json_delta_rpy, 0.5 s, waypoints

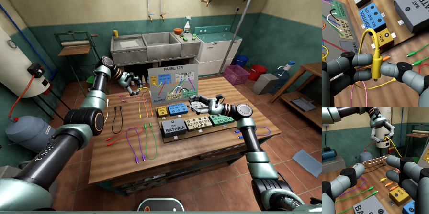R 558 -159 304, 31 95 -3, 95 -31 0, 31, tips 0 -24 145, 12 23 146, -12 23 146. L 706 130 269, 10 -64 -76, -93 21 -31, 8, tips 0 14 129, 12 -11 130, -12 -11 130. Base. Head 0 48. Camera 134 0 746, 67 0 -74, 0 -100 0

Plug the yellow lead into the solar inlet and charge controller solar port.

{"right": {"position": {"x": -0.2, "y": 0.7, "z": -17.5}, "rotation": {"roll": -0.1, "pitch": 0.0, "yaw": 0.0}, "grip": 0.25, "thumb": {"thumb_x": 0.0, "thumb_y": -0.3, "thumb_z": 0.1}, "index": {"index_x": 0.0, "index_y": 0.6, "index_z": 0.0}, "middle": {"middle_x": 0.0, "middle_y": 0.6, "middle_z": 0.0}}, "left": {"position": {"x": 7.8, "y": -18.9, "z": 50.7}, "rotation": {"roll": -0.1, "pitch": -32.4, "yaw": -27.9}, "grip": 0.00, "thumb": {"thumb_x": 0.0, "thumb_y": -11.9, "thumb_z": -7.6}, "index": {"index_x": 0.0, "index_y": 10.9, "index_z": -6.7}, "middle": {"middle_x": 0.0, "middle_y": 10.9, "middle_z": -6.0}}, "base": {"forward": -0.1, "left": -0.3, "turn_left": 0.0}}
